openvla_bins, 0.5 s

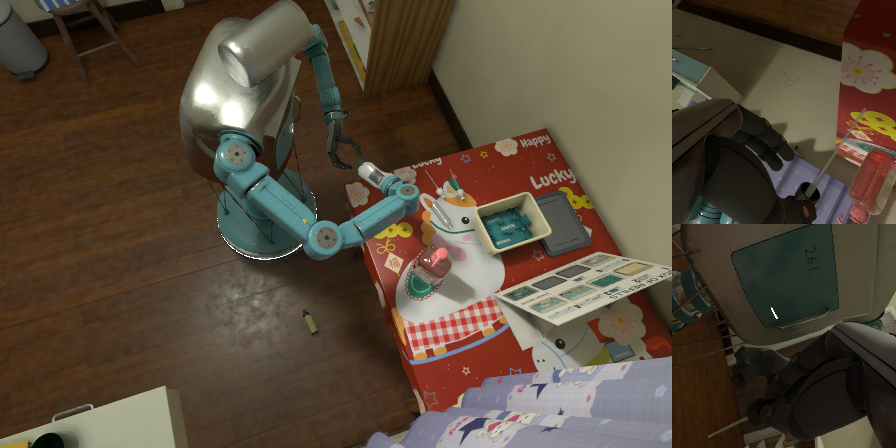R 93 -173 1367, -10 -28 96, -77 -58 -25, 5, tips 16 36 125, 22 56 126, 4 55 125. L 59 -217 1419, 73 64 -24, 63 -77 -14, 42, tips 15 -18 124, 21 -75 125, 4 -75 125. Base. Camera 2061, 3 -38 -93

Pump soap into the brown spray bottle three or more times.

128 128 128 128 128 128 0 128 128 128 128 128 128 128 128 128 128 128 128 128 128 128 114 128 128 128 128 128 128 128 128 128 114 95 143
